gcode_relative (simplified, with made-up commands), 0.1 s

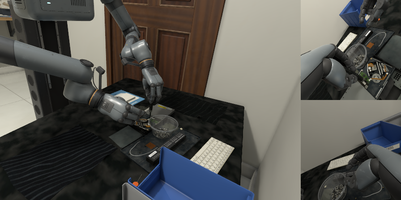R 541 -29 638, 30 81 -50, 94 -34 1, 8, tips 16 29 123, 25 64 125, 6 44 75, -13 40 67. L 484 125 618, 4 4 -100, -94 35 -2, 8, tips 16 -34 123, 24 -57 124, 6 -59 124, -14 -43 56. Base. Camera 883 -468 960, -50 74 -44, 81 59 7

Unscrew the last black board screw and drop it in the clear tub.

T1 G91 G1 X-0.3 Y-1.0 Z0.1
T2 G91 G1 X0.3 Y-0.7 Z0.1 A0.5 B-0.4 C10.5 S0.0
